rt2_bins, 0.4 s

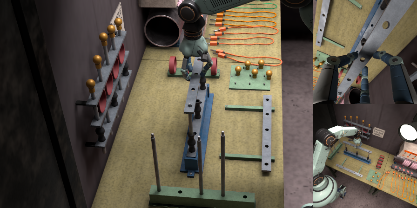R 523 -151 269, 1 0 -100, 100 0 1, 41, tips 0 -27 147, 25 15 148, -26 15 148. Base. Camera 322 1302 1319, 18 -76 -63, -98 -17 -8

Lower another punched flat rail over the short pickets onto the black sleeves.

0 128 128 121 128 128 128 208 128 128 128 128 128 128 128 128 128 128 128 128
